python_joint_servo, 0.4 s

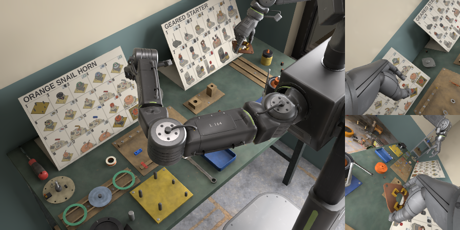R joints 102 55 -105 107 119 -55 -49, 479 -141 222, 6 -2 -100, -1 100 -2, 48, tips 13 0 105, 13 83 105, 5 38 52, -9 36 47, -18 36 43. L joints 102 74 -95 107 82 -60 21, 540 324 268, -1 0 -100, -97 26 1, 14, tips 13 -21 104, 13 -58 106, 5 -37 62, -8 -34 55, -18 -33 49. Torso joints 761. Base. Camera -260 862 1164, 51 -43 -74, -66 -75 -1
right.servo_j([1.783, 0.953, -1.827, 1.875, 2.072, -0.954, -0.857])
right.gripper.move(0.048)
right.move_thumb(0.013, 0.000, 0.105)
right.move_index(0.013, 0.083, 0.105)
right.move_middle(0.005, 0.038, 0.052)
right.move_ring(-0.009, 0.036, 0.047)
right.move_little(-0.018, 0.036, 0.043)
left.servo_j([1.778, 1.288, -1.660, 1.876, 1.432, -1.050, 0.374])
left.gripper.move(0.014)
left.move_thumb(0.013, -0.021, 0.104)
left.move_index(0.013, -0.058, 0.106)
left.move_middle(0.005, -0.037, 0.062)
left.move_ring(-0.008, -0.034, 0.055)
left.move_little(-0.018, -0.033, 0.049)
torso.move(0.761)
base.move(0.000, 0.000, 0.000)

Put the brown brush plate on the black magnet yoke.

right.servo_j([1.782, 0.951, -1.827, 1.871, 2.074, -0.954, -0.860])
right.gripper.move(0.032)
right.move_thumb(0.014, 0.020, 0.104)
right.move_index(0.013, 0.063, 0.107)
left.servo_j([1.778, 1.286, -1.661, 1.872, 1.432, -1.049, 0.373])
left.move_thumb(0.013, -0.021, 0.105)
base.move(-0.090, 0.000, -0.001)
